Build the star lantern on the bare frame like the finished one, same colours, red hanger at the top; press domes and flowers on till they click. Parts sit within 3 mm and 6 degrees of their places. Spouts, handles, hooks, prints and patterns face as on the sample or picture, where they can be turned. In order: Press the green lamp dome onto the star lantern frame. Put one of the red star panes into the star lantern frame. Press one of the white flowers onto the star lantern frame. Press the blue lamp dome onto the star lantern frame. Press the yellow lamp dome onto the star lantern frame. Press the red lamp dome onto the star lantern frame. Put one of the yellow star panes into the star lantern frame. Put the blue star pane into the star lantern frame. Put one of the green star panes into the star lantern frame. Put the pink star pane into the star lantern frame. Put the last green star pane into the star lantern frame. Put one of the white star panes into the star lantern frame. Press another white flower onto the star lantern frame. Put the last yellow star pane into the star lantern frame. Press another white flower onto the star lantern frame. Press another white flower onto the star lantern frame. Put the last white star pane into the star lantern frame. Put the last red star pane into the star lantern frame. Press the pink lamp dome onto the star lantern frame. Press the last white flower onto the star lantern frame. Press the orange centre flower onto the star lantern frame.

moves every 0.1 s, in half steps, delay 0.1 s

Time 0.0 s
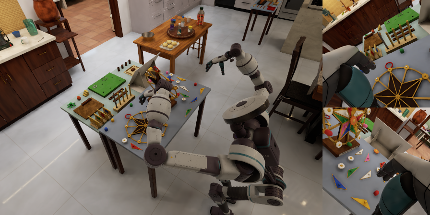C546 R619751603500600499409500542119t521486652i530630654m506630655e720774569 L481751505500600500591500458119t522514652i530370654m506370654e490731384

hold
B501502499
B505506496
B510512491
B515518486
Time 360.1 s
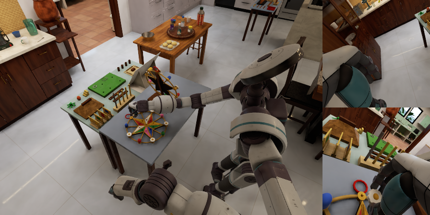C546 R437804529495599510448489585029t521531653i534581654m509581654e566764524 L471689318496600501595504469050t521477653i534407655m509407655e594664254

R473534521491508497500
R490530509496504499500
R499520502
Rt502522494i498488496m499492497
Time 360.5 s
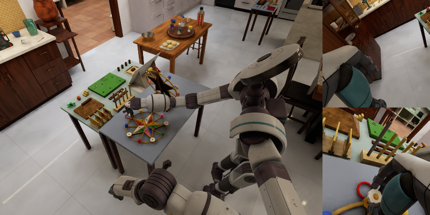C546 R433810533499600503452497588029t521531653i534581654m509581654e561762521 L471689318496600501595504469050t521477653i534407655m509407655e594664254

Rt502519495i498489497m499493497
hold
hold
R499502498499500498500
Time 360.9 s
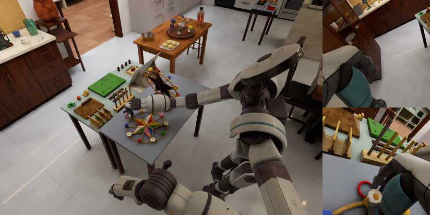C546 R433811533499600503452497588029t521531653i533581654m508581654e562762521 L471689318496600501595504469050t521477653i534407655m509407655e594664254

R499504498
R499506498
R500510500
R500512500
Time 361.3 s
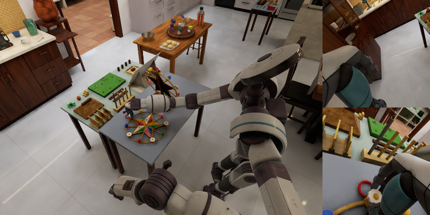C546 R433812533500600503452497588029t521531653i533582654m508581654e561762520 L471689318496600501595504469050t521477653i534407655m509407655e594664254

R500510500
R500506500
hold
hold
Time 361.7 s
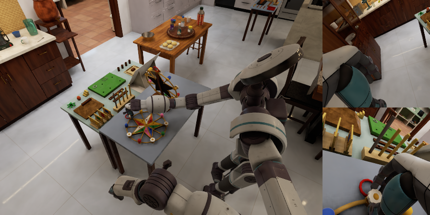C546 R433813533500600503452497588029t521531653i533582654m508581654e561762520 L471689318496600501595504469050t521477653i534407655m509407655e594664254

hold
R500502500
R500506500
R500510500499502498500
R500510500
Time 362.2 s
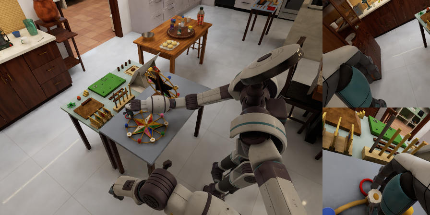C546 R433814533500600503453497588029t521531653i533581654m508581654e561762520 L471689318496600501595504469050t521477653i534407655m509407655e594664254

R500512500t502520495i499488497m500492498
R500516500t502523494i498486496m500491497
R500518500t502526492i498485495m500490496
R500520500t503528492i498485495m500489496
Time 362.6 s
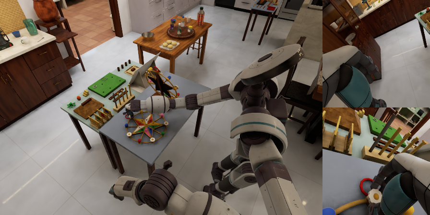C546 R433815533500600503453497588029t521531653i533581654m508581654e561762519 L471689318496600501595504469050t521477653i534407655m509407655e594664254

R500522500
hold
R498504501500500500500i498487497m500488496
hold
hold
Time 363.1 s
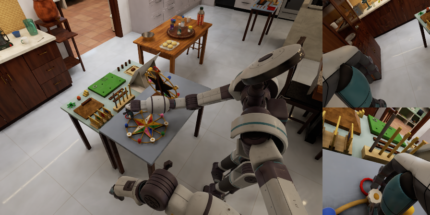C546 R433815533500600503453497588029t521531653i533581654m508581654e561762519 L471690318496600501595504469050t521477653i534407655m509407655e593664254

L498498501
hold
R498506501
R498502501
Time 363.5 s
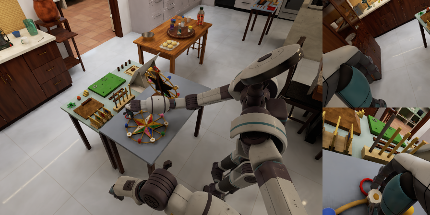C546 R433814533500600503453497588029t521531653i533581655m508581654e561762519 L471689318496600501595504469050t521477653i534407655m509407655e594664254

hold
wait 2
Rt502523494i499489497m500491497
Rt501509498i500496499m500496499
Rt500499500i499500500m500500499
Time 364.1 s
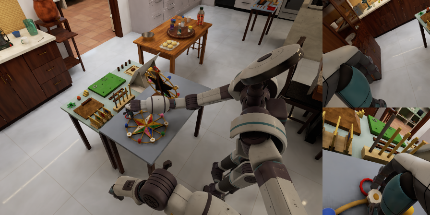C546 R433814533500600503453497588030t521530653i534581655m508581654e561762519 L471689318496600501595504469050t521477653i534407655m509407655e594664254

Ri499501500m500501500
hold
Rt500501500i500501500m500501500
Rt500498500i500503500m500503500
Rt500495500i500508500m500508500
Rt501493500i500508500m500509500
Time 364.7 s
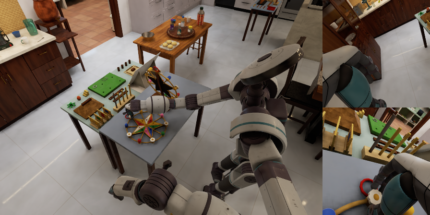C546 R432815533500600503453497588036t521527653i533584655m508584654e561762519 L471689318496600501595504469050t521477653i534407655m509407655e594664254

Rt501497500m500506500
Rt501500500
Rt500502500
hold
R501490498
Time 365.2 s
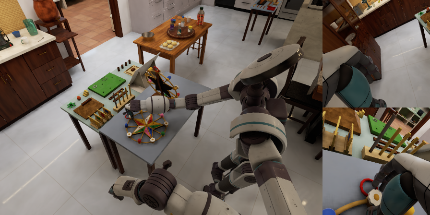C546 R432815533500600503453497588047t522524653i533591655m509592654e561762519 L471689318496600501595504469050t521477653i534407655m509407655e594664254

R507476494t500499500i501502500m501501500
R519456486502496499500t500495500i501505500m501505500
R535442477502492499500t500492500i500508500m500508500
R555432467504488501500t500492500i500507500m500507500
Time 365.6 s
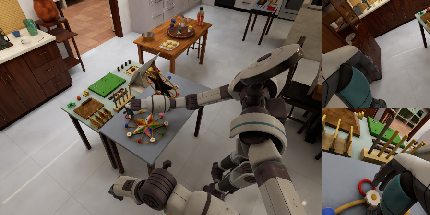C546 R435808531500600504451497587053t521522653i534595655m509595654e564764522 L471689318496600501595504469050t521477653i534407655m509407655e594664254

R572428460505486503500e558524539
R583430457505484503500e564522546
R588430459502482501500
R592432465502480499500
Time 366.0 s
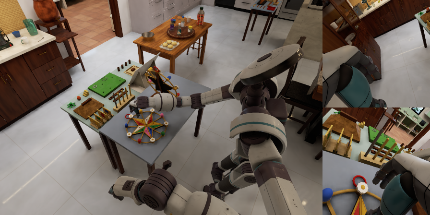C546 R449793523496600507443492582064t521515653i534600655m509600654e577768530 L471689318496600501595504469050t521477653i534407655m509407655e594664254

R593434468502480499500
R593432477502480499500e560500549
R594430485499478498500e558494554
R594428495499478498500e558488556
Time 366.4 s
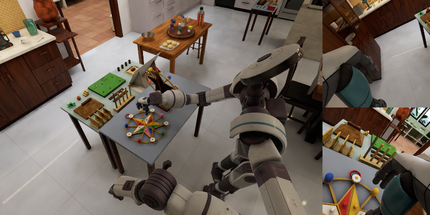C546 R468779517494599509432489573064t521515653i534600655m509600654e589769540 L471689318496600501595504469050t521477653i534407655m509407655e594664254

R594430501499478496500e558486554
R591426511497478497500e556478556
R591426519496478495500
R591428525496478495500
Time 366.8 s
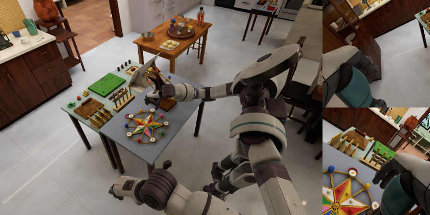C546 R486764518493600506421490561064t521515653i534600655m509600654e601765551 L471689318496600501595504469050t521477653i534407655m509407655e594664254

R587426533496478495500
R585428540496478493500
R584430544496478493500
R584430550496480493500
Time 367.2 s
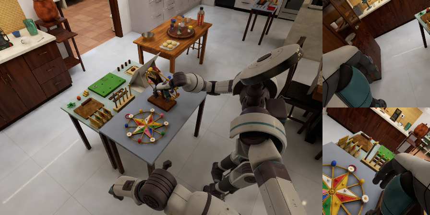C546 R504750525495600504413494548064t521515653i534600655m509600654e614758563 L471689318496600501595504469050t521477653i534407655m509407655e594664254

R581434555496480493500
R579436562495482491500
R576440567497482490500
R574444574498484492500
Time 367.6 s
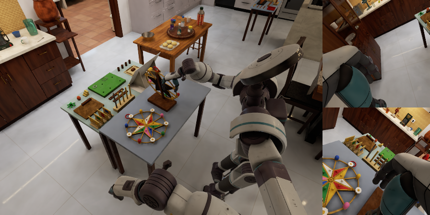C546 R520736536499600501407499536064t521515653i534600655m509600654e629748573 L471689318496600501595504469050t521477653i534407655m509407655e594664254

R572452581498486492500e591446534
R566466591498490494500e610428534
R556480598498492494500e605438525
R539504605
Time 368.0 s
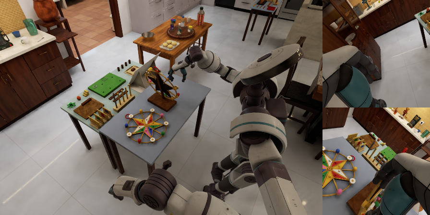C546 R534728554503600500404503527064t521515653i534600655m509600654e650735579 L471689318496600501595504469050t521477653i534407655m509407655e594664254

R522524608498502499500
R503544608500506500500
R489556603502508501500
R476562597502510501500
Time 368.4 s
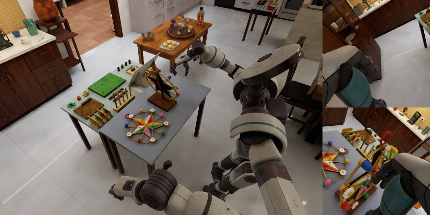C546 R538734575504600498404504528064t521515653i534600655m509600654e658739576 L471689318496600501595504469050t521477653i534407655m509407655e594664254

R469566593502510501500
R462570589503510503500
R458572585503508503500
R455574582503508503500
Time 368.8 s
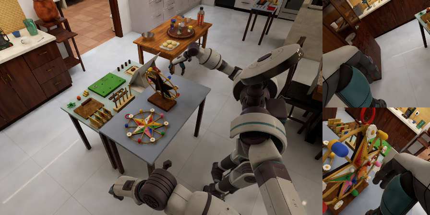C546 R532747594503600498406503534064t521515653i534600655m509600654e656742575 L471689318496600501595504469050t521477653i534407655m509407655e594664254

R453572581503510503500
R450574579503510503500
R449574580503508503500
R448576578503508503500
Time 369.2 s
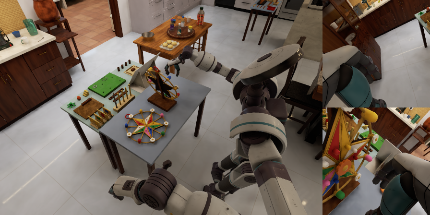C546 R523762611501600498408502539064t521515653i534600655m509600654e648745574 L471689318496600501595504469050t521477653i534407655m509407655e594664254

R447574576503508503500
R447576574503508503500
R445574577505508503500
R443576575505508503500
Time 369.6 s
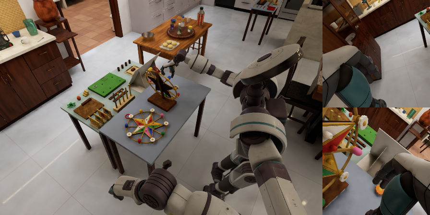C546 R513777627500600499410501544064t521515653i534600655m509600654e636749572 L471689318496600501595504469050t521477653i534407655m509407655e594664254

R442574573505508503500
R442576573503508503500
R442576573503508503500
R444574571505508503500
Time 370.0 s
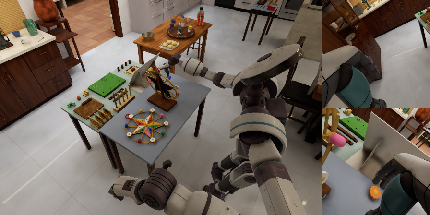C546 R502793642499600499413499549064t521515653i534600655m509600654e618750570 L471689318496600501595504469050t521477653i534407655m509407655e594664254

R445572568505506503500
R454560555505504503500
R463546538504504501500
R478524519
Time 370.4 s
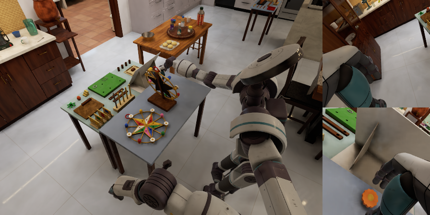C546 R493807655498600500415498552064t521515653i534600655m509600654e600745567 L471689318496600501595504469050t521477653i534407655m509407655e594664254

hold
R496498499
hold
R498502499
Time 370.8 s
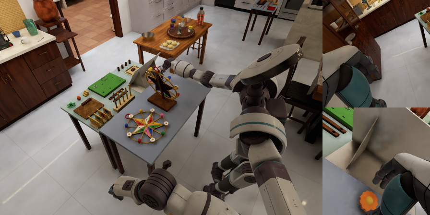C546 R491809656498600502415497553064t521515653i534600655m509600654e598745567 L471689318496600501595504469050t521477653i534407655m509407655e594664254

R498512499
R498526499
R499532498
R499530498
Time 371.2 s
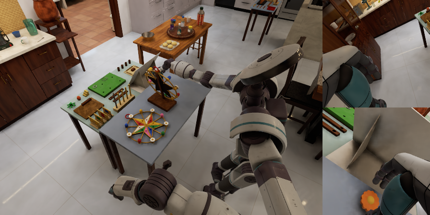C546 R491812656498600502415497553064t521515653i534600655m509600654e597745566 L471689318496600501595504469050t521477653i534407655m509407655e594664254

R500524500
R500518500
R500510500
hold
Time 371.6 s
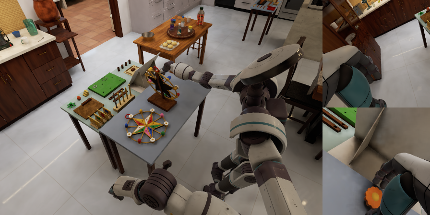C546 R491817656498600502415497553064t521515653i534600655m509600654e595746565 L471689318496600501595504469050t521477653i534407655m509407655e594664254

hold
Rt500504500i500499500m500499500
Rt500508500i500495500m500495500
Rt500507500
Ri500495500m500495500
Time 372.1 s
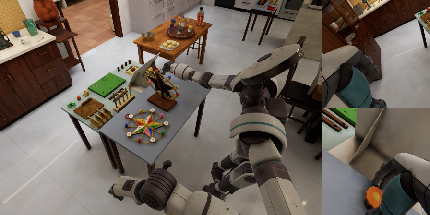C546 R491817656498600502415497553056t521520653i534597655m509597654e595746565 L471689318496600501595504469050t521477653i534407655m509407655e594664254

Rt500503500i500495500m500495500
Rt500503500i500495500m500495500
Rt500503500i500494500m500495500
Rt500499500i500494500m500501500
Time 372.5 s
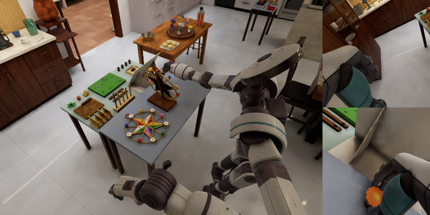C546 R491817656498600502415497553048t522523653i534591655m509592654e595746565 L471689318496600501595504469050t521477653i534407655m509407655e594664254

Rt500504499i500498499m500499499
Rt501516497i499494498m500493498
Rt502528494i498489498m499488497
Rt503530493i498486497m499487496
